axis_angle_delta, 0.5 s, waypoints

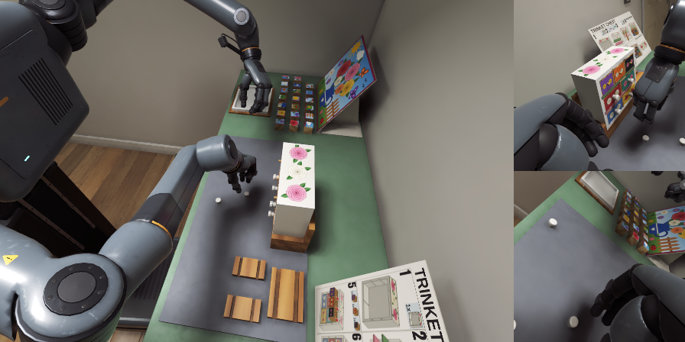R 491 89 115, 10 -16 -98, 33 94 -12, 30, tips 16 24 124, 26 70 125, 6 70 125, -13 40 66. L 501 303 240, -27 -32 -91, -76 65 0, 25, tips 17 -26 123, 25 -67 125, 6 -67 124, -13 -40 66. Base. Camera 547 -357 719, -1 64 -77, 100 4 2

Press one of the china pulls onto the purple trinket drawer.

right position: 1.1 2.4 -3.6; rotation: 0.82 0.51 0.27 11.3; gripper: 3.0; thumb: 0.0 0.0 0.1; index: 0.0 0.0 0.0; ring: 0.0 0.0 0.0
left position: 0.0 0.0 0.0; gripper: 2.5; thumb: 0.0 0.0 0.0; index: 0.0 0.0 0.0; middle: 0.0 0.0 0.0; ring: 0.0 0.0 0.0
base: 0.0 0.0 0.0
